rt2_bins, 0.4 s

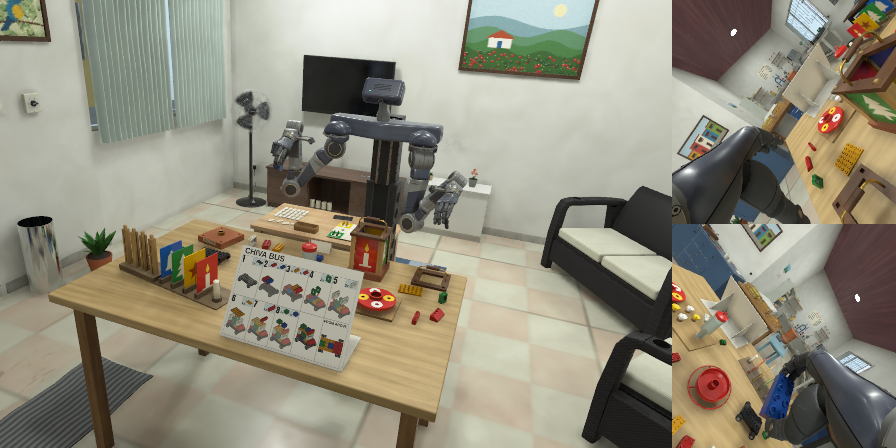R 353 -375 382, 46 -14 -88, 87 28 41, 58, tips 16 11 125, 24 84 126, 6 84 125, -10 43 56, -22 42 50. L 344 369 246, 46 15 -87, -87 28 -41, 96, tips 15 12 123, 21 -106 124, 4 -106 125, -13 -107 122, -28 -104 102. Base. Camera 2137 554 906, -88 -31 -37, -36 93 6

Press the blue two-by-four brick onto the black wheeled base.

0 128 128 128 128 128 128 140 128 128 128 128 128 128 128 128 128 128 128 128 128 128 128 128 128 128 128 128 128 0 128 128 128 128 128 128 128 128 128 128 128 128 128 128 128 134 64 128
